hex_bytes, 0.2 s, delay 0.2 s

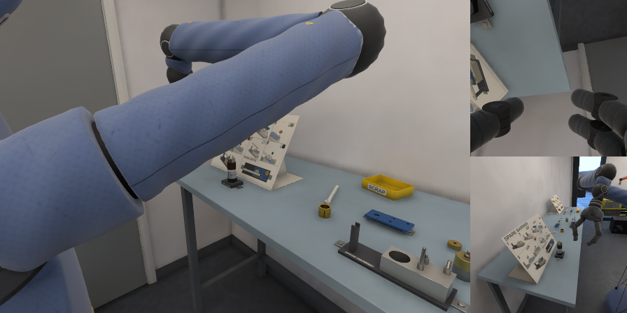R -196 187 908, -13 83 54, -95 5 -31, 50, tips 0 -39 176, 15 34 178, -15 34 178. Base. Camera 389, -1 28 96, 100 3 0

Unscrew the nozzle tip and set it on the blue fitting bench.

7EB69181388D90EBE5A49800800800800800800800800800800800800
